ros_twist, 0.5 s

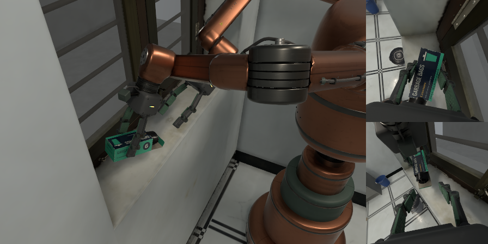R 533 408 132, 35 74 -57, 91 -42 0, 73. L 595 571 118, 20 44 -88, 91 -42 0, 59. Camera 159 1021 718, 36 -67 -65, -88 -47 -1

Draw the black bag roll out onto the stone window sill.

right_twist: {linear: {x: -0.001, y: 0.000, z: 0.001}, angular: {x: -0.01, y: 0.00, z: 0.00}}
right_gripper: {position: 0.073}
left_twist: {linear: {x: 0.000, y: -0.040, z: 0.000}, angular: {x: -0.29, y: 0.14, z: 0.00}}
left_gripper: {position: 0.057}
